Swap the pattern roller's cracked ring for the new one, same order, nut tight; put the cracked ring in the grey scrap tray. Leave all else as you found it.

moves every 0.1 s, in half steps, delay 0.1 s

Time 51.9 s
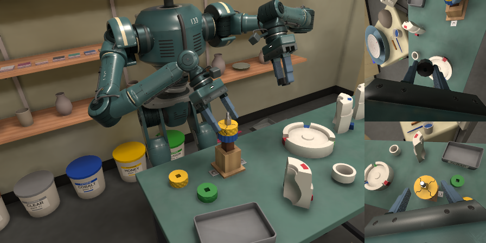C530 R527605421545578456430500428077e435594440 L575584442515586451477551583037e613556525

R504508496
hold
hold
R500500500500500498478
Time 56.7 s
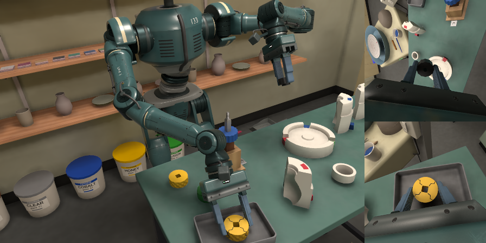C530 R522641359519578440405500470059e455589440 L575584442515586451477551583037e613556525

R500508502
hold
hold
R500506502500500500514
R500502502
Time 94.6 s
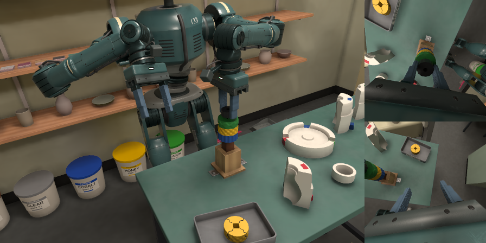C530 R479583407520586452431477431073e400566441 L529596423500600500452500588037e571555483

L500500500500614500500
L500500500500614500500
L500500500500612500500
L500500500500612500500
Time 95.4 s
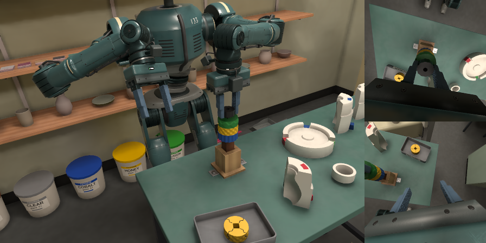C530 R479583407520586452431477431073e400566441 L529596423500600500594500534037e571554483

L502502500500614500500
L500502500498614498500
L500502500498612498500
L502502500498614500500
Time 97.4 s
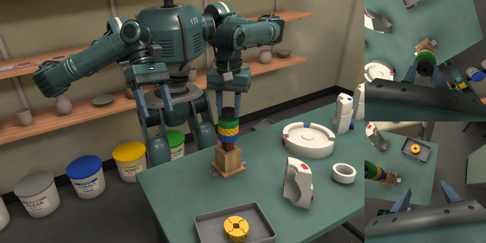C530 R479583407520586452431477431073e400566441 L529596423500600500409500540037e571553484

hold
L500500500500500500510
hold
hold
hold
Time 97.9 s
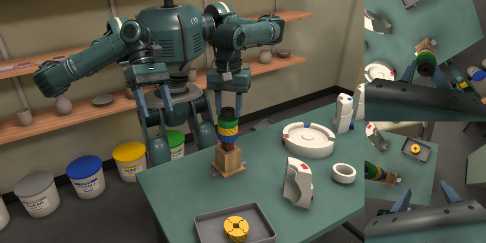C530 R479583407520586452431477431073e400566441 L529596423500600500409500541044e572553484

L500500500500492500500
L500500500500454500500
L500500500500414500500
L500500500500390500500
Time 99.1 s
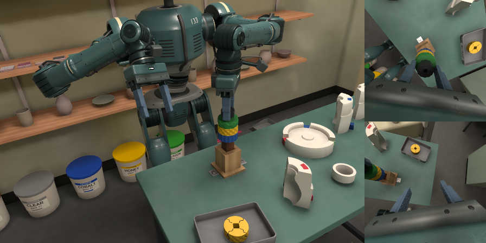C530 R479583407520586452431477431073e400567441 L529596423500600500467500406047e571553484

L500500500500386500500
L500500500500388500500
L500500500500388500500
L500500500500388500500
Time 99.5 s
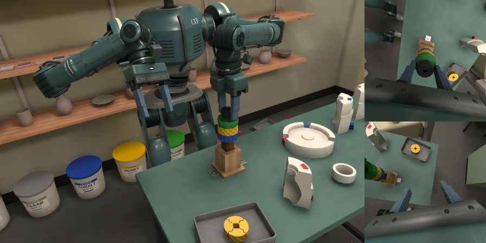C530 R479583407520586452431477431073e400567441 L529596423500600500556500417047e571554484

L500500500500388502500
L500500500500388502500
L500500500502386500500
L500500500502386500500
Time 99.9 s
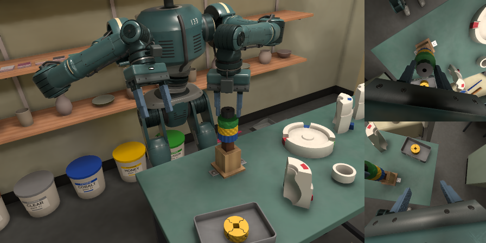C530 R479583407520586452431477431073e400567441 L529596423500600499599500483047e572554484

L500500500500386500500
L500500500500386500500
L500500500500386500500
L500500500502386500500e498508500
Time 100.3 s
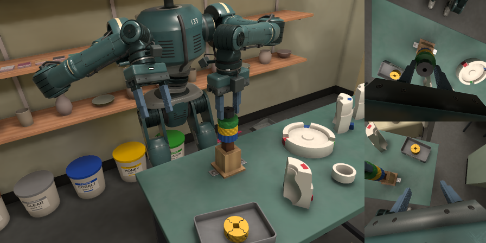C530 R479583407520586452431477431073e400567441 L529596423500600500585500553047e571554484

Re496494502 L500500500500386500500
L500500500500388500500
L500500500500386502500
L500502500502386502500
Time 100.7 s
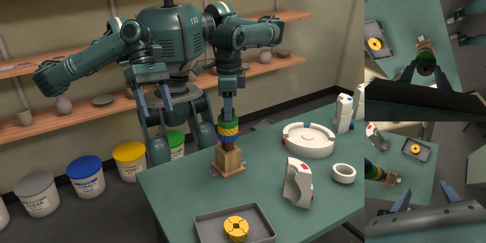C530 R479583407520586452431477431073e400566441 L529596423500600500509500600047e571554483

L500500500502396500500
L500500500500432500500
L500500500500472500500
L500500500
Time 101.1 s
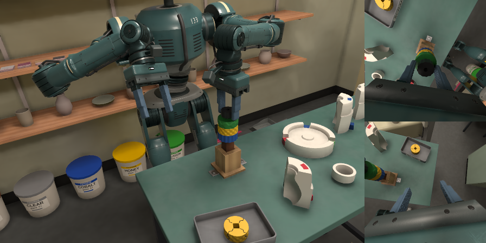C530 R479583407520586452431477431073e400566441 L529596423500600500445500584047e571554483

L500500500500500500481
hold
hold
L500500500
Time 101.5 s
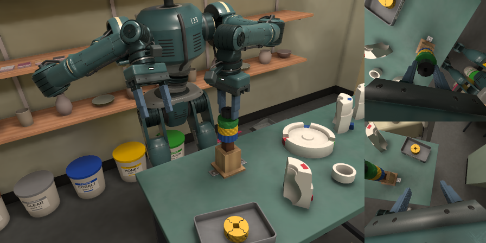C530 R479583407520586452431477431073e400566441 L529596423500600500441500581038e571554483

L500500500500508500500
L500500500500546500500
L500500500500588500500
L500500500500608500500
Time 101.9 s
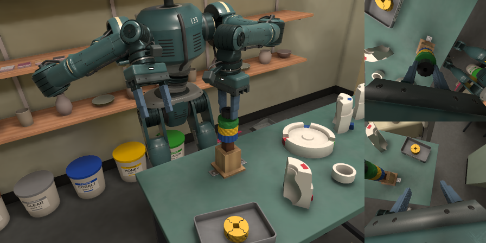C530 R479583407520586452431477431073e400566441 L529596423500600500446500584037e571554483

L500500500500612500500
L500500500500614500500
L500500502500614500500
L500500502500614500500
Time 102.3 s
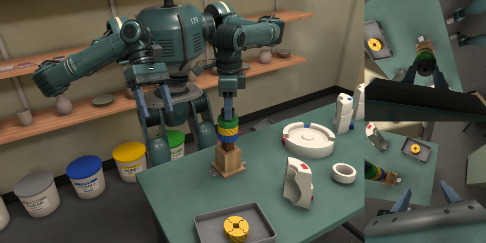C530 R479583407520586452431477431073e400566441 L529597423500600500530500596037e571554483

L500500502500614500500
L500500500500614500500
L500500500500612498500
L500500502500614498500
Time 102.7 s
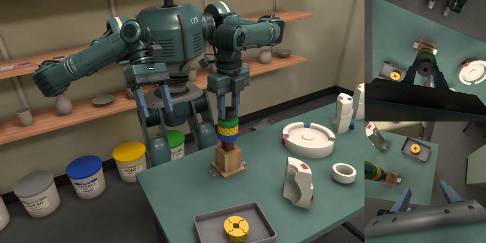C530 R479583407520586452431477431073e400566441 L529597423500600500590500543037e571553483

L502500502500614500500
L502500500500612500500
L502500500500612500500
L502500500498614498500
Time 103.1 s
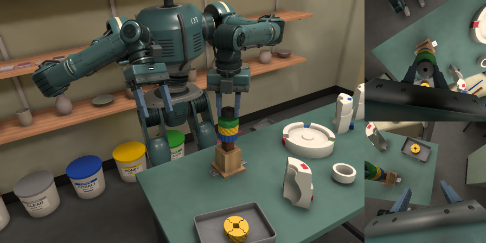C530 R479583407520586452431477431073e400566441 L529597423500600500593500463037e571553484

L502500500498616498500
L502500500500614498500
L502500500500612498500
L500500500498612500500
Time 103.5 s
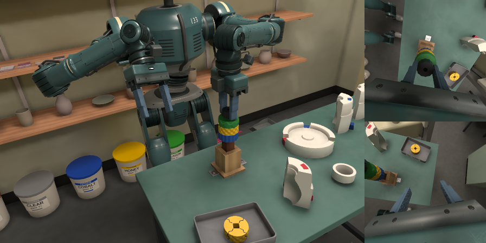C530 R479583407520586452431477431073e400566441 L529597423500600500535500406037e571553484

L500500500498612500500
L500500500500612498500
L500500498500612498500
L500500500500614500500
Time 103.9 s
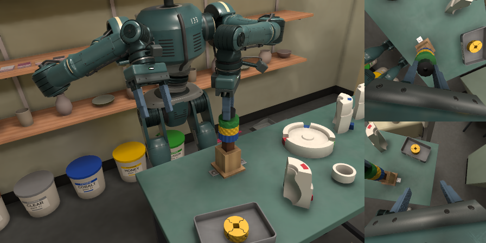C530 R479583407520586452431477431073e400566441 L529597423500600500456500410037e571553484

L500500500498614500500
L500500500498614500500
L500500500500612500500
L500500498500614500500
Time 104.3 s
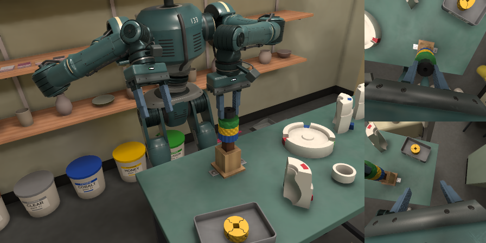C530 R479583407520586452431477431073e400566441 L529597423500600500404500471037e572553484

L500500500500606500500
L500500500500568500500
hold
hold
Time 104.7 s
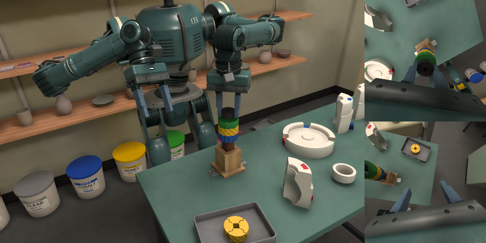C530 R479583407520586452431477431073e400566441 L529597423500600500407500536037e571553484

L500500500500500500500
L500500500500500500510
hold
hold
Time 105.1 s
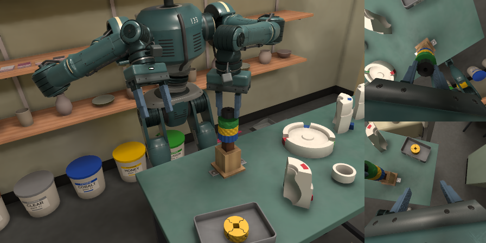C530 R479583407520586452431477431073e400566441 L529597423500600500409500541043e571553484

hold
L500500500500492500500
L500500500500454500500
L500500500500414500500
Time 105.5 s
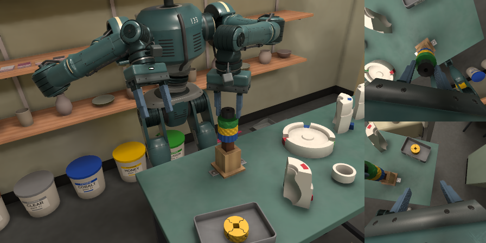C530 R479583407520586452431477431073e400566441 L529597423500600500407500536047e571553484

L500500500500392500500
L500500500500386500500e500508500
L500500500500386502500
L500500500500388502500
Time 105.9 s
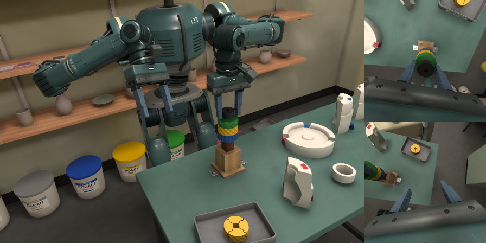C530 R479583407520586452431477431073e400566441 L529597423500600500409500460047e571553483

L500500500500388500500
L500500500502388500500
L500500500502386500500
L500500500500384500500
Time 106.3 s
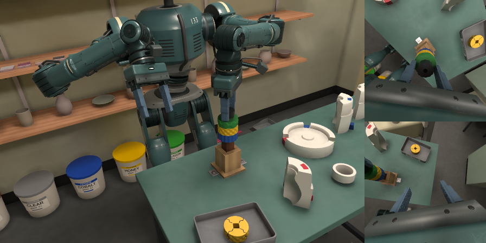C530 R479583407520586452431477431073e400566441 L529597423500600500467500406047e571554483

L500500500500386500500
L500500500500386500500
L500500500500388500500
L500500500500386500500
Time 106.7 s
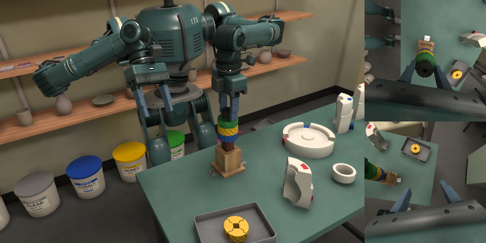C530 R479583407520586452431477431073e400566441 L529597423500600500537500407047e571554483

L500500500500386500500
L500500500500388500500
L500500500500388500500
L500500500500386502500
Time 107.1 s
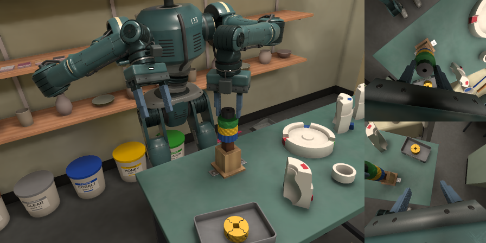C530 R479583407520586452431477431073e400566441 L529597423500600500593500464047e571554484

L500500500500388502500
L500500500502386500500
L500500500502386500500e494508496
L500500500500386500500
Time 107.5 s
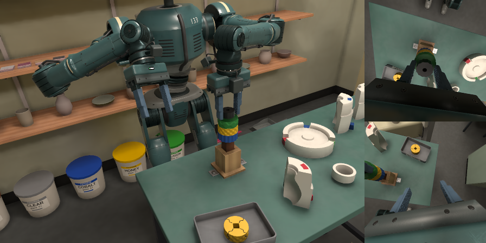C530 R479583407520586452431477431073e400566441 L529597423500600500585500553047e571554484

L500500500500386500500
L500500500500386500500
L500500500500386500500
L500500500500388502500
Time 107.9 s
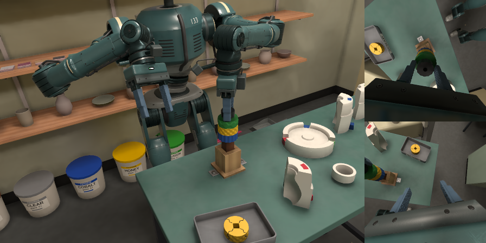C530 R479583407520586452431477431073e400566441 L529597423500600500519500598047e571555483

L500500500502386502500
L500500500502394500500
L500500500500430500500
L500500500500474500500
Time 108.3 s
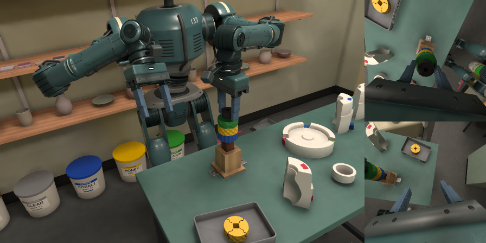C530 R479583407520586452431477431073e400566441 L529597423500600500445500584047e571555483

hold
L500500500500500500481
hold
hold
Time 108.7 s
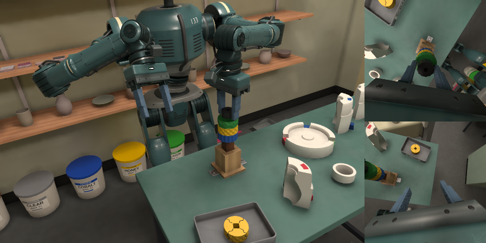C530 R479583407520586452431477431073e400566441 L529597423500600500441500581039e571555483

L500500500
hold
hold
L500500500500530500500
L500500500500560500500
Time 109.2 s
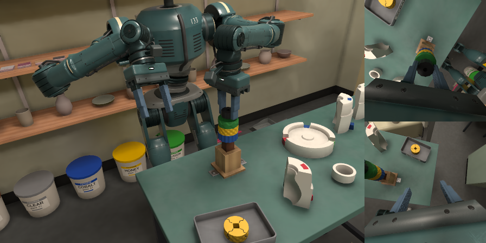C530 R479583407520586452431477431073e400566441 L529597423500600500441500581037e571555483

L500500500500572500500
L500500500500572500500
L500500500500570500500
L500500500500572500500
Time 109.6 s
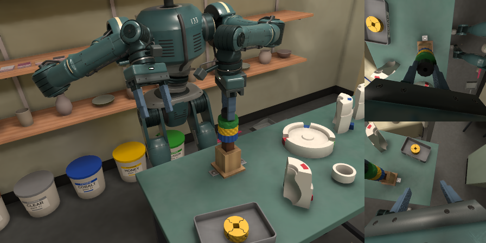C530 R479583407520586452431477431073e400566441 L529597423500600500490500600037e571555483

L500500500500572500500
L500500500500572500500
L500500500500572500500
L500500502500572498500
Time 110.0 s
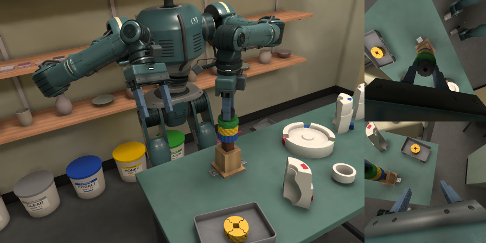C530 R479583407520586452431477431073e400566441 L529597423500600500535500594037e571554483

L500500502500572498500
L500500500500570500500
L502500500500570500500
L500500500500572500500
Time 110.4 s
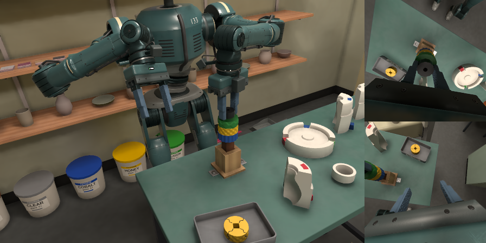C530 R479583407520586452431477431073e400566441 L529597423500600500577500564037e571554483

L500500500500572500500
L500500500498572498500
L502500502498572500500
L502500500500572500500
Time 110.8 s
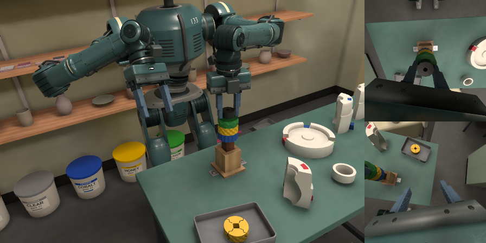C530 R479583407520586452431477431073e400566441 L528597423500600500600500510037e571554483

L502500500500572500500
L500500500500572498500
L500500500498570498500
L502500500498572498500
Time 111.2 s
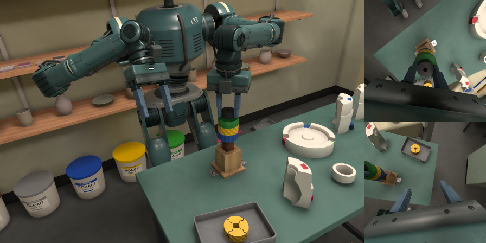C530 R479583407520586452431477431073e400566441 L529597423500600500594501465037e571554483

L502500500500572500500
L502500500500572500500
L500500500500572500500
L500500500498572498500
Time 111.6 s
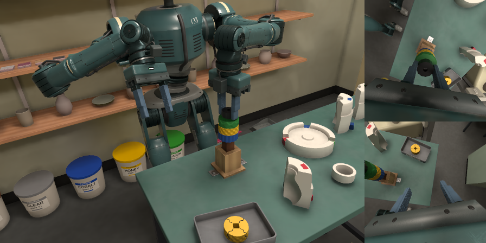C530 R479583407520586452431477431073e400566441 L529597423500600500558501419037e571554484

L500500500498572498500
L502500500500572500500
L502500498500572500500
L500500500498572500500
